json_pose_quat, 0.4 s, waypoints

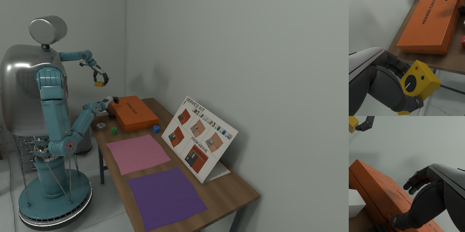R 419 -19 81, 54 38 -75, 61 43 67, 59, tips 15 10 124, 21 84 125, 4 84 125. L 416 310 137, 0 0 -100, -82 57 0, 50, tips 15 -13 125, 21 -78 125, 4 -78 125. Base. Camera 68 -1273 730, 50 73 -47, 85 -51 12
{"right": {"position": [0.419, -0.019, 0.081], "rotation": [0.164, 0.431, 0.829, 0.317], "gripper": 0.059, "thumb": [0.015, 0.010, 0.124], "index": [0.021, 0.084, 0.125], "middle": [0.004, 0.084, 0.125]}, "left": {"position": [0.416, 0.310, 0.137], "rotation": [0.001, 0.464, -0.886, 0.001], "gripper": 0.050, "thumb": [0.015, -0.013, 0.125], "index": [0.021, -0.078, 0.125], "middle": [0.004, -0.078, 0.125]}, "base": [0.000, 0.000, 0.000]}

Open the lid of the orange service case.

{"right": {"position": [0.426, -0.019, 0.062], "gripper": 0.060, "thumb": [0.015, 0.009, 0.124]}, "left": {"gripper": 0.035, "thumb": [0.018, -0.047, 0.117], "index": [0.020, -0.056, 0.120], "middle": [0.004, -0.066, 0.122]}}
